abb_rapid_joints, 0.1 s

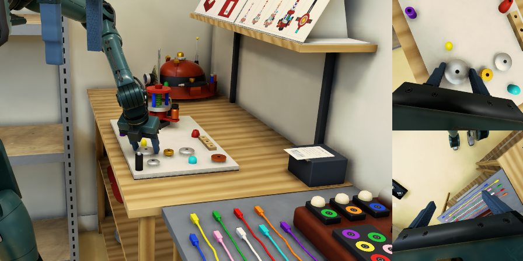R joints 116 46 -93 114 -67 97 -111, 381 -169 1176, 0 0 -100, 0 100 0, 110. L joints 35 74 -84 113 31 -78 -36, 287 451 793, 5 50 -87, 100 -10 0, 56. Torso joints 468. Base. Camera 659 -739 1273, -18 93 -32, 98 20 4
T_ROB_R: MoveAbsJ [115.7,46.3,-93.2,114.3,-67.4,96.7,-111.1], vmax, fine, tool0;
T_ROB_R: g_MoveTo 110.0;
T_ROB_L: MoveAbsJ [35.1,73.5,-84.4,112.5,31.3,-77.5,-36.1], vmax, fine, tool0;
T_ROB_L: g_MoveTo 56.3;
Set_torso [468.4];
Set_base [0.0,0.0,0.0];

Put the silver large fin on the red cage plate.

T_ROB_L: MoveAbsJ [35.7,75.0,-83.9,114.3,32.2,-78.3,-36.7], vmax, fine, tool0;
T_ROB_L: g_MoveTo 46.3;
Set_base [-0.1,0.1,0.0];
